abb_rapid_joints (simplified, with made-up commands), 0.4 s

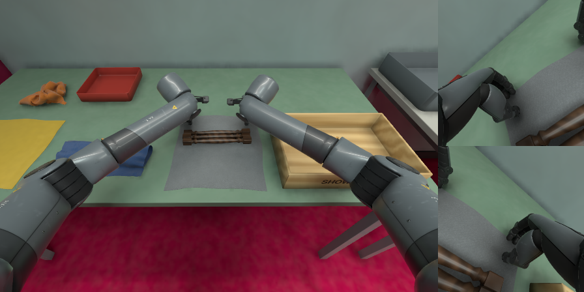R joints 54 32 -54 75 32 -64 53, 728 -104 18, 1 0 -100, 100 0 1, 28, tips 17 25 123, 25 69 124, 6 69 124, -15 69 121. L joints 52 30 -50 74 31 -65 51, 731 112 19, 0 -1 -100, -100 -2 0, 27, tips 17 -25 123, 25 -69 125, 6 -69 125, -15 -69 121. Torso joints 584. Base. Head 0 49. Camera 128 0 537, 66 0 -75, 0 -100 0
T_ROB_R: MoveAbsJ [53.8,31.5,-54.2,75.2,31.6,-64.0,53.3], v10, fine, tool0;
T_ROB_R: g_MoveTo 27.9;
T_ROB_R: Set_thumb [16.7,24.6,123.4];
T_ROB_R: Set_index [25.5,68.6,124.3];
T_ROB_R: Set_middle [5.6,69.4,124.5];
T_ROB_R: Set_ring [-14.6,69.4,121.1];
T_ROB_L: MoveAbsJ [52.3,29.8,-49.9,73.6,30.8,-65.3,50.6], v10, fine, tool0;
T_ROB_L: g_MoveTo 27.2;
T_ROB_L: Set_thumb [16.7,-24.9,123.4];
T_ROB_L: Set_index [25.5,-68.6,124.7];
T_ROB_L: Set_middle [5.6,-68.6,124.5];
T_ROB_L: Set_ring [-14.6,-69.1,121.0];
Set_torso [584.4];
Set_base [0.0,0.0,0.0];
Set_head [0.1,48.7];

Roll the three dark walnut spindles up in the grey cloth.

T_ROB_R: MoveAbsJ [53.7,30.7,-54.6,73.2,31.4,-62.7,53.0], v20, fine, tool0;
T_ROB_R: g_MoveTo 28.0;
T_ROB_R: Set_thumb [16.8,24.5,123.4];
T_ROB_R: Set_index [25.6,68.5,124.3];
T_ROB_R: Set_middle [5.6,69.0,124.5];
T_ROB_R: Set_ring [-14.7,68.9,121.1];
T_ROB_L: MoveAbsJ [52.2,29.0,-50.4,71.8,30.5,-64.0,50.5], v20, fine, tool0;
T_ROB_L: g_MoveTo 27.8;
T_ROB_L: Set_thumb [17.0,-25.0,123.4];
T_ROB_L: Set_index [25.6,-68.5,124.7];
T_ROB_L: Set_middle [5.6,-69.0,124.4];
T_ROB_L: Set_ring [-14.7,-69.1,121.0];
Set_head [0.2,48.6];
